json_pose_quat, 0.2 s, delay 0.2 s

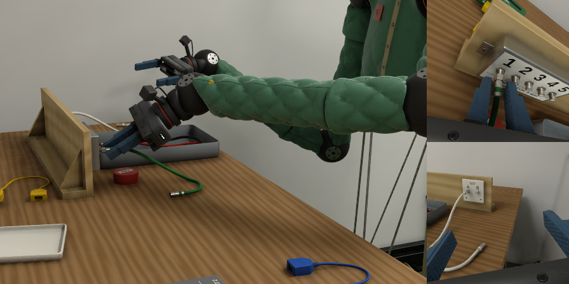R 725 -347 135, 91 41 -7, 41 -87 27, 110. L 885 266 80, 84 -6 -54, 16 -92 36, 17. Camera 976 1632 452, -21 -94 -25, -98 22 0
{"right": {"position": [0.725, -0.347, 0.135], "rotation": [0.052, -0.689, -0.248, -0.679], "gripper": 0.110}, "left": {"position": [0.885, 0.266, 0.080], "rotation": [0.122, 0.862, 0.158, 0.465], "gripper": 0.017}}

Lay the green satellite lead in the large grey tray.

{"right": {"position": [0.726, -0.347, 0.135]}, "left": {"position": [0.889, 0.266, 0.079], "rotation": [-0.293, 0.861, -0.055, 0.411]}}
